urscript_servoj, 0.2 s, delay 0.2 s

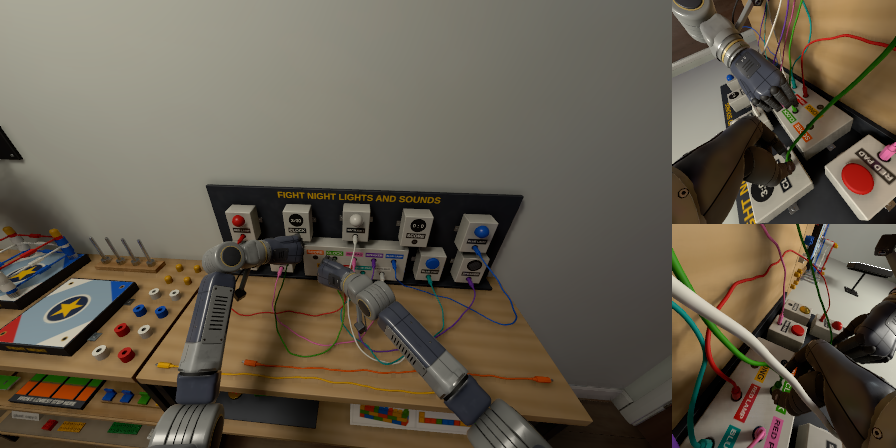R joints 8 43 -52 71 27 -24 -72, 679 60 111, 94 -1 -34, 1 100 0, 8, tips 15 31 124, 15 64 125, 7 43 74, -10 40 66, -22 39 60. L joints 16 38 -10 85 49 -66 -123, 678 178 189, 94 6 -33, 0 98 18, 0, tips 15 -37 125, 16 -54 125, 7 -44 66, -10 -42 58, -22 -41 53. Torso joints 544. Base. Camera 123 8 627, 84 7 -54, 8 -100 0
servoj([0.1419, 0.7440, -0.9120, 1.2322, 0.4662, -0.4207, -1.2553]) # right
rq_move(234) # right
set_thumb([0.015, 0.031, 0.124]) # right
set_index([0.015, 0.064, 0.125]) # right
set_middle([0.007, 0.043, 0.074]) # right
set_ring([-0.010, 0.040, 0.066]) # right
set_little([-0.022, 0.039, 0.060]) # right
servoj([0.2831, 0.6674, -0.1810, 1.4749, 0.8470, -1.1511, -2.1507]) # left
rq_move(255) # left
set_thumb([0.015, -0.037, 0.125]) # left
set_index([0.016, -0.054, 0.125]) # left
set_middle([0.007, -0.044, 0.066]) # left
set_ring([-0.010, -0.042, 0.058]) # left
set_little([-0.022, -0.041, 0.053]) # left
set_torso([0.544])
set_base([0.000, 0.000, 0.0000])

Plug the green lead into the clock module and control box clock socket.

servoj([0.1481, 0.7420, -0.9193, 1.2291, 0.4778, -0.4155, -1.2618]) # right
rq_move(237) # right
set_index([0.015, 0.062, 0.125]) # right
set_middle([0.006, 0.043, 0.074]) # right
set_ring([-0.010, 0.040, 0.065]) # right
servoj([0.2825, 0.6689, -0.1808, 1.4715, 0.8469, -1.1486, -2.1516]) # left
set_thumb([0.016, -0.046, 0.122]) # left
set_index([0.017, -0.047, 0.123]) # left
set_middle([0.007, -0.044, 0.065]) # left
set_ring([-0.010, -0.042, 0.059]) # left
